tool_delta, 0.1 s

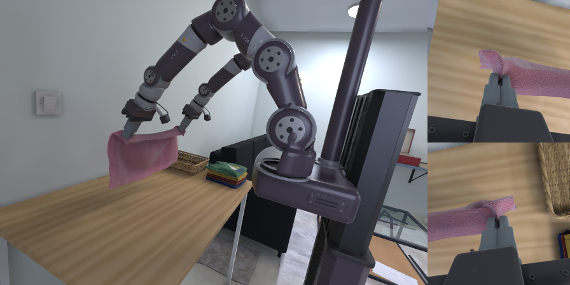R -138 154 1027, -44 88 18, 40 2 92, 5. L -278 153 703, -43 88 19, 40 0 92, 4. Base. Camera 463, 3 19 98, 99 -14 0

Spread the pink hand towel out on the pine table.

R501499501500500500500 L501499502500500500499 B500500500
